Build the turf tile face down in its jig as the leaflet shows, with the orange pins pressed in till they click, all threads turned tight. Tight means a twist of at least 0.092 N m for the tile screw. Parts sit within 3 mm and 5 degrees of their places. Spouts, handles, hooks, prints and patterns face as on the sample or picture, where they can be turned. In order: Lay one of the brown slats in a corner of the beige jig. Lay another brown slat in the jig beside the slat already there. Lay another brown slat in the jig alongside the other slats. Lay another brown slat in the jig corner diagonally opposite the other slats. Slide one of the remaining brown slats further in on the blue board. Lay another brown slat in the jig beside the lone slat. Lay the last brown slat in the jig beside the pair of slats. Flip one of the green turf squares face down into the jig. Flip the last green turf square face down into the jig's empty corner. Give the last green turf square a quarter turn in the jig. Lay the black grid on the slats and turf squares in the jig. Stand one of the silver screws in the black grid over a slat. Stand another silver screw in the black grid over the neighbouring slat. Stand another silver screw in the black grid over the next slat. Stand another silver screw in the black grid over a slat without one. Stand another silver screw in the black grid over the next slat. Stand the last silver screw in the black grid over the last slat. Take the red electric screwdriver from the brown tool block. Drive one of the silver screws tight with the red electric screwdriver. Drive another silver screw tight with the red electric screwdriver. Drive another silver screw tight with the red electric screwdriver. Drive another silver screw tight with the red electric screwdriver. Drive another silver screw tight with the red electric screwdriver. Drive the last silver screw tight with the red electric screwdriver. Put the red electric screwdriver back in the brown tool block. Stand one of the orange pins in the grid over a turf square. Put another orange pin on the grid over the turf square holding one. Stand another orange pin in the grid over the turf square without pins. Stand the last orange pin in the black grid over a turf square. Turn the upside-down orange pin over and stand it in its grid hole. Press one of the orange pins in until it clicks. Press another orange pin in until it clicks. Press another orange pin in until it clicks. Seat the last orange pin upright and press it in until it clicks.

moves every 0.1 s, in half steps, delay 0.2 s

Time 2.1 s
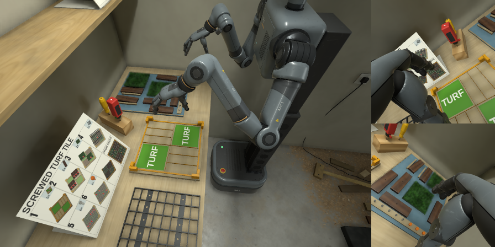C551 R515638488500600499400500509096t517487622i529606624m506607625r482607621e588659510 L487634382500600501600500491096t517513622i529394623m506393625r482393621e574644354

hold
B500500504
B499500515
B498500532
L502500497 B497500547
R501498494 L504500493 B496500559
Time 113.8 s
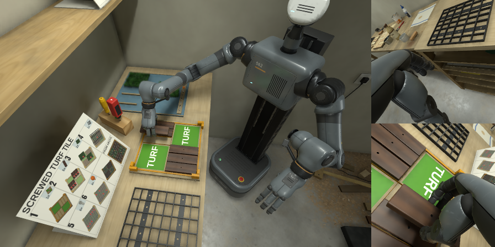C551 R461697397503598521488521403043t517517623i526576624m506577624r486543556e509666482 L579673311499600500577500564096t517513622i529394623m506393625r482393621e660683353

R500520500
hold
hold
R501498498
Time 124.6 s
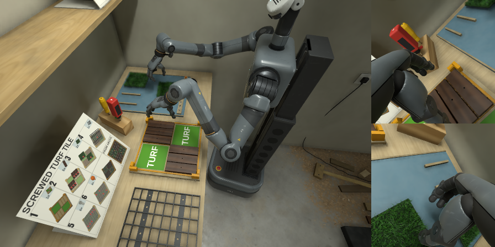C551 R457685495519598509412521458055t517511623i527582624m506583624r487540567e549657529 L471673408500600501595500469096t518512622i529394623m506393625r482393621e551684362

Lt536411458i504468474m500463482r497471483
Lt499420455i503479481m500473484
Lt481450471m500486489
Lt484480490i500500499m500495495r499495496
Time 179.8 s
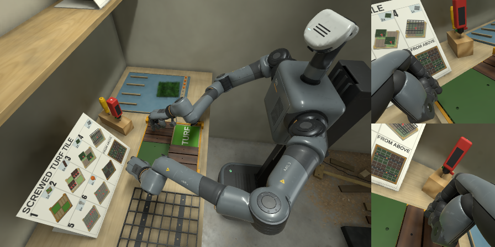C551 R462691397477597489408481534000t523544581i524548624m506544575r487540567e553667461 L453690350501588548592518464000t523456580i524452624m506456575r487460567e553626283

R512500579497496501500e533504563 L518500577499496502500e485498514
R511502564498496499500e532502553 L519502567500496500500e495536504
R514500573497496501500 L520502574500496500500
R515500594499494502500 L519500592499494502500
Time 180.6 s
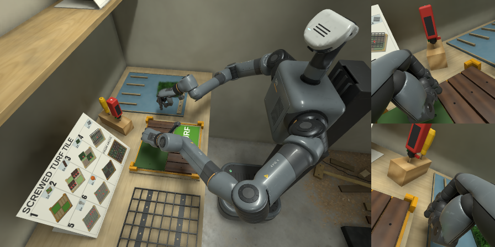C551 R468692436477596483406482528000t523544581i524548624m506544575r487540567e572669490 L462690389496589545594519471000t523456580i524452624m506456575r487460567e546634290

R520500606497494501500e563470555 L524502606499494502500
R519500610497494501500e562466552 L524502606499494502500
R518500612497494501500e558460547 L524500611499494502500
R518502609497494501500e555456541 L524500611499494502500
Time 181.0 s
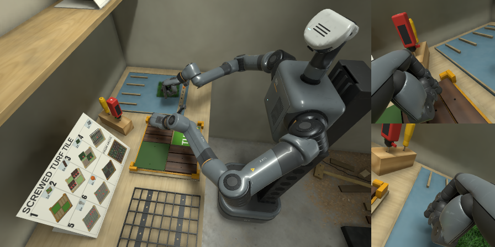C551 R473692460477595481405482524000t523544581i524548624m506544575r487540567e585663504 L468690412494589544595519475000t523456580i524452624m506456575r487460567e540644303

R518500609496494502500e551452536 L525500609498494503500
R519500608496494502500e546450531 L526502607498494503500
R520500609497494501500e538446526 L525502609499494502500
R519500610497494501500e529446521 L523500608499494502500
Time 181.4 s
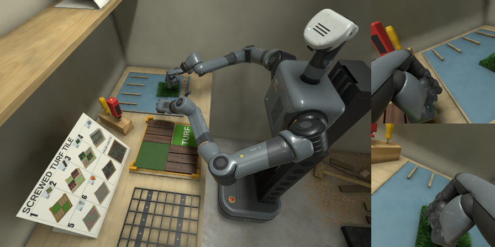C551 R477693484477594477404481520000t523544581i524548624m506544575r487540567e597654513 L473690436490590543596520479000t523456580i524452624m506456575r487460567e534650322

R518504609497494501500e521450516 L523504608497494501500e501500607
R519512608497494501500e512460511 L526510607497494501500e506488610
R516526600497494501500 L523524601499494502500e517492607
R515542590497494501500 L520544590499494502500e532504601
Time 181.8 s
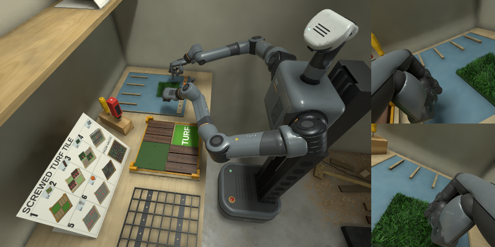C551 R481694508477594474403481516000t523544581i524548624m506544575r487540567e604642518 L478691460488590541596521482000t523456580i524452624m506456575r487460567e533652344

R512550560 L513550561499496502500
R506546526 L505544528
R501528505 L500530504
R501508498
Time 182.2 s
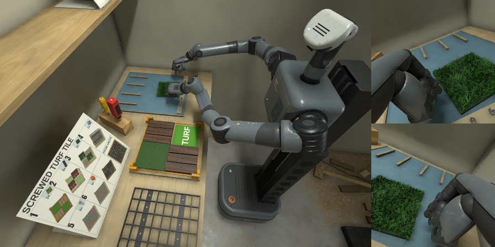C551 R484703525477593471403481514000t523544581i524548624m506544575r487540567e604643518 L482700476486591539597521485000t523456580i524452624m506456575r487460567e539652365

hold
hold
hold
hold
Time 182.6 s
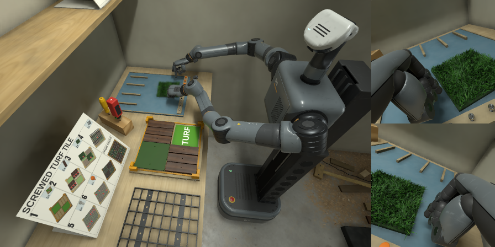C551 R484705524478593472403481514000t523544581i524548624m506544575r487540567e603645517 L482702476486591540597522486000t523456580i524452624m506456575r487460567e540653367

R498512496 L501512498
R498522496500498500500 L500522500e501498505
R498530496 L501528503e499490509
R498528499 L499526502e499488509
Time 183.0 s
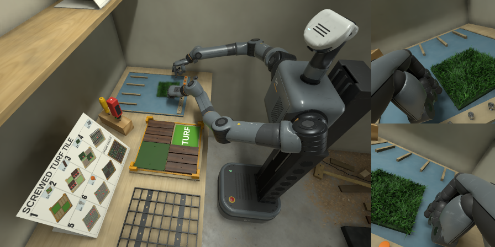C551 R484707524478593472403481513000t523544581i524548624m506544575r487540567e603646517 L482704476486591540597521486000t523456580i524452624m506456575r487460567e540654367

R499526497 L501524503e503494511
R499518497 L501516503e503496511
R500510493 L503508506e503494511
R499502490 L501502510e504490514
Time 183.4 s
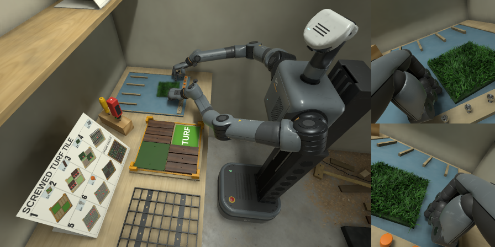C551 R483713524478593471403481513000t523544581i524548624m506544575r487540567e602649516 L482710477486591539597522486000t523456580i524452624m506456575r487460567e541652369

R502498489 L501500510e504488514
R501498491 L499498509e502488513
R501500491 L500498507e501490510
Ri500499500 Le500490507
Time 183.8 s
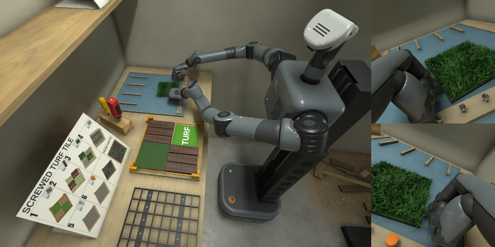C551 R483713522478593472403481513000t523544581i524548624m506544575r487540567e602649516 L482710479486591539597522486000t523456580i524452624m506456575r487460567e541650372

hold
hold
hold
hold
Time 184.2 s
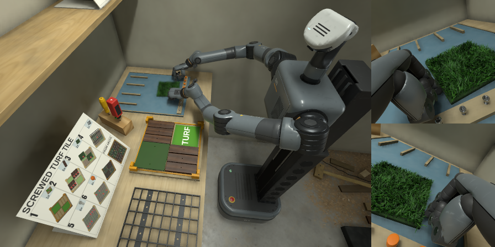C551 R483713522478593472403481513000t523544581i523547624m506544575r487540567e602649516 L482710479485591539597522486000t523456580i523453624m506456575r487460567e541648373

R501486491499500502500 L503484506502500501500e494484503
R501466491498500503500 L506464506502500504500e484466495
R501442491498500508500 L506440506500502507500e479456492
R501422491498498511500i500499500 L509422505501502510500e477454487
R502414492498498511500 L509412505501502510500
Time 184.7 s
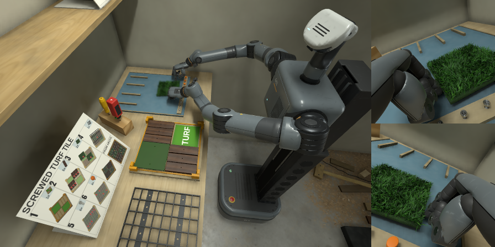C551 R484710522477593472403480513000t523544581i523546624m506544575r487540567e603647517 L481707479484590539596523487000t523456580i523454624m506456575r487460567e539645373

R502412492498498511500i500501500 L506412506501502510500
R501414491498500511500 L504412505501500510500
R501414487498500511500e519450507 L506412501501500510500i500498501e486452488
R508420470 L512418484e482450467
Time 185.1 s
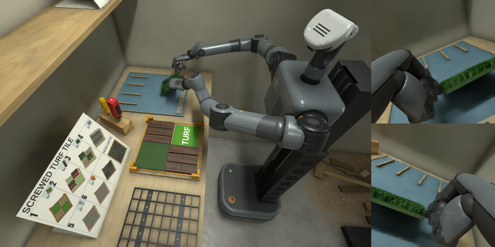C551 R484695522470591472405473513000t523544581i523547624m506544575r487540567e608639519 L482692479478589539595529486000t523456580i523454624m506456575r487460567e535636369

R515428446498500499500i500501501 L518428462500504500500
R520454421498500492500 L522454434501504491500
R522478402497502485500 L523476416500504484500
R524494394498502480500i500499500 L523492409500504479500
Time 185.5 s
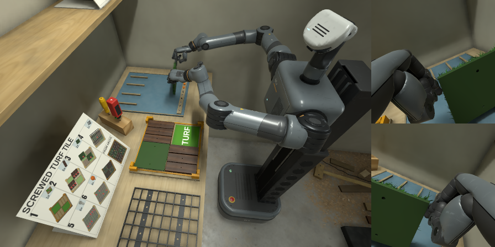C551 R485676518466590472406468514000t523543581i523547624m506544575r487540567e612627520 L483674474474588539593534486000t523456580i523455623m506456575r487460567e531626362

R526496395498502480500i500501501 L524496410499504478500
R527498398495502481500 L526498411499504478500
R528496396495502481500i500499500 L527498409499506478500e505484404
R528496396498502480500i500499500 L527496409500506479500
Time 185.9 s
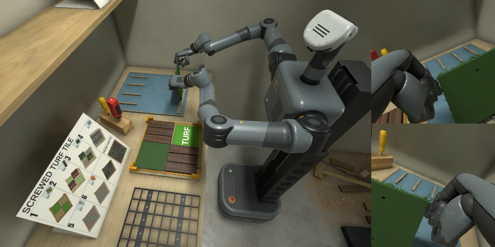C551 R490673501475593473404479516000t524544581i523547624m506544575r487540567e614619520 L487671457485591539596523484000t523456580i523455623m506456575r487460567e527624341

R528498396498500480500i500499500 L525498408500504479500
R526498395496500479500 L525500408499504478500e526480416
R526498395496502479500i500498499 L524498410499504478500e532474412
R528498396499502478500 L526498411499504478500i500496501e538476414
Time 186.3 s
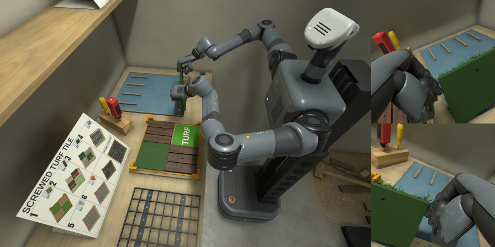C551 R497673478490595471402495519000t523544581i524548624m506544575r487540567e610622520 L493671434501592539598507482000t523456580i523455623m506456575r487460567e530621320

R528496396498502480500i500498499 L526496411500504479500e543476421
R528498396498500480500i500501500 L525498408500504479500i500495502e549474427
R528498396498500480500 L525498408499506478500i501492503
R528498396496502479500i500502501 L524498410499506478500
